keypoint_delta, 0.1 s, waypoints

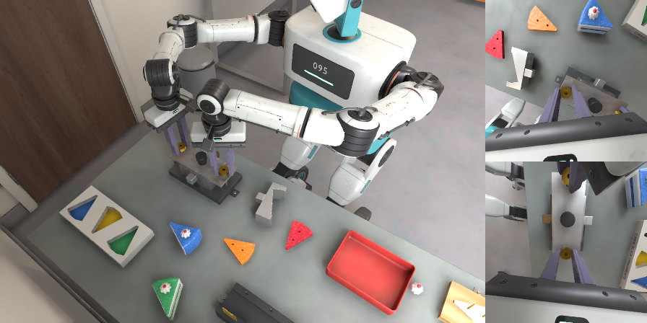R -216 739 660, 0 100 0, -66 0 -75, 29. L -85 739 567, 0 100 -1, -100 0 2, 29. Camera 832, -4 78 63, 100 5 0

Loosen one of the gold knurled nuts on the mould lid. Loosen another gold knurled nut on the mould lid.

R500501499478500482526500518 L500500500531500494472500507
